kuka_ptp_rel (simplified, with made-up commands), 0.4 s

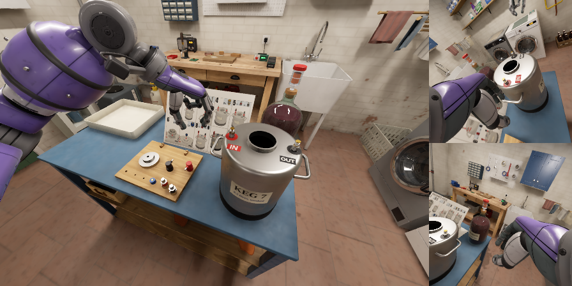R joints 117 96 -58 122 -78 64 -152, 435 -314 392, 17 32 -93, 97 10 21, 20, tips 15 29 125, 24 64 125, 6 64 125, -10 40 66. L joints 97 62 -42 119 94 -81 1, 453 177 309, 1 -1 -100, -60 80 -2, 38, tips 15 -20 125, 24 -73 125, 6 -73 126, -10 -40 66. Torso joints 397. Base. Head 18 43. Camera 176 27 523, 70 23 -68, 32 -95 0

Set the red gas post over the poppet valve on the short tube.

R: GRIP(20.0)
L: PTP_REL {A1 -15.47, A2 20.01, A3 1.64, A4 6.85, A5 -0.98, A6 16.57, A7 -0.43}
L: GRIP(38.1)
